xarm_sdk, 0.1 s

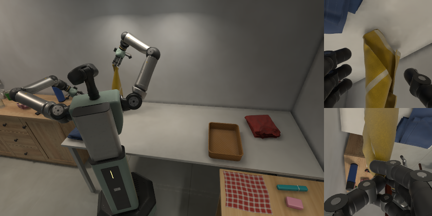R 551 -134 509, 13 54 -83, -99 12 -8, 0, tips 0 1 141, 23 -1 142, 0 14 151, -23 -9 141. L 533 203 236, 1 -65 -76, 100 1 1, 69, tips 0 44 145, 23 -42 147, 0 -43 147, -23 -42 146. Base. Camera -1023 -243 1108, 80 -13 -58, -21 -98 -7
right.set_servo_cartesian([550.7, -133.8, 509.3, -174.6, 33.3, -93.8])
right.set_gripper_position(0)
right.move_thumb(0.0, 0.7, 141.4)
right.move_index(23.0, -0.6, 141.6)
right.move_middle(0.0, 14.1, 150.6)
right.move_ring(-23.0, -9.4, 141.4)
left.set_servo_cartesian([533.1, 202.6, 236.4, 179.6, 40.7, 90.1])
left.set_gripper_position(466)
left.move_thumb(0.0, 44.1, 145.1)
left.move_index(23.0, -42.4, 146.6)
left.move_middle(0.0, -42.7, 147.0)
left.move_ring(-23.0, -42.4, 146.4)
base.move(0.0, 0.0, 0.0)

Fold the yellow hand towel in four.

right.set_servo_cartesian([550.2, -135.2, 509.4, -174.6, 33.4, -93.8])
right.move_thumb(0.0, 14.6, 132.8)
right.move_index(23.0, -0.7, 141.6)
right.move_middle(0.0, -12.0, 139.5)
right.move_ring(-23.0, -9.5, 141.4)
left.set_servo_cartesian([532.7, 201.4, 236.6, 179.6, 40.6, 90.1])
left.set_gripper_position(469)
left.move_thumb(0.0, 44.5, 145.1)
left.move_index(23.0, -42.2, 146.6)
left.move_middle(0.0, -43.1, 147.0)
left.move_ring(-23.0, -42.1, 146.4)
base.move(-19.6, -40.5, -2.9)
